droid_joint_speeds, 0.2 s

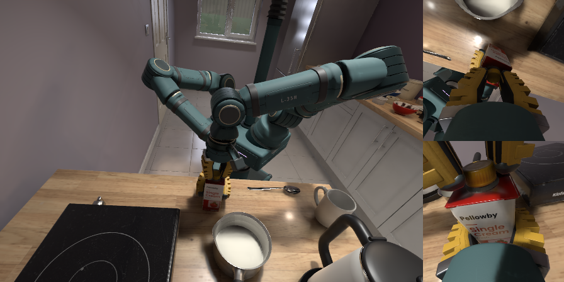R joints 4 70 44 123 8 -61 115, 502 199 54, 72 62 -31, 65 -76 0, 52. L joints 43 33 62 110 -52 71 -81, 500 197 142, 1 0 -100, 84 -54 1, 20. Torso joints 102. Camera 807 422 511, -63 -52 -58, -69 72 10

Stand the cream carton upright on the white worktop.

[0.00, 0.00, 0.00, 0.00, 0.00, 0.00, 0.00, 0.51, 0.00, 0.00, 0.00, 0.00, 0.00, 0.00, 0.00, 0.44, 0.000]
